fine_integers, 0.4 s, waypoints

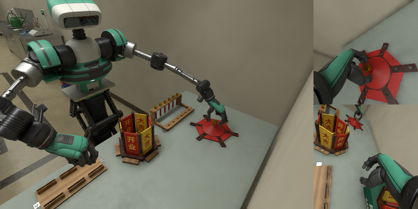R 543 -322 237, -1 2 -100, 56 83 1, 28, tips 15 25 124, 24 68 125, 6 68 125, -10 40 66, -21 40 60. L 693 375 68, 0 0 -100, -97 -23 0, 46, tips 15 -16 124, 24 -77 125, 7 -78 125, -10 -40 66, -21 -39 59. Base. Camera 962 -414 689, -57 61 -55, 73 68 -1
54277,-32188,23712,-9182,-29872,-218,2824,1508,2500,12418,2411,6800,12513,599,6849,12518,-999,3992,6596,-2112,3951,5956,69286,37483,6767,24574,-19544,-7,4640,1499,-1605,12383,2372,-7723,12515,672,-7769,12510,-1020,-4047,6572,-2122,-3945,5940,0,0,0

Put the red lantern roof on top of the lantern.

54279,-32084,23768,-9182,-29872,-220,2797,1518,2509,12419,2414,6805,12511,596,6806,12521,-1012,4111,6470,-2085,3953,5970,69328,37540,5779,24501,-19674,69,4624,1508,-1585,12383,2367,-7678,12514,669,-7774,12506,-1028,-4040,6519,-2162,-3967,5783,-13,-4,0
